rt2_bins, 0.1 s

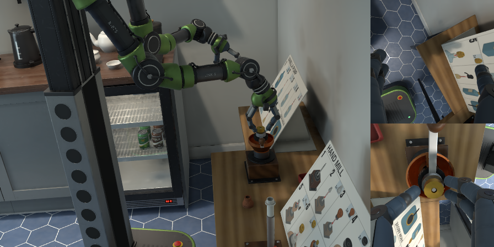R 566 23 193, -10 -2 -99, -97 -23 11, 35, tips 0 -27 145, 12 26 147, -12 26 146. L 393 571 228, 38 18 -91, 88 -37 30, 126, tips 0 75 145, 12 -74 147, -12 -74 147. Base. Camera 670 -1432 974, -23 86 -45, 97 20 -10

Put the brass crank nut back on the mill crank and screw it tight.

0 128 128 128 128 128 126 192 128 131 128 128 125 128 128 125 128 128 128 128 128 128 128 0 128 128 128 128 128 128 128 128 128 128 128 128
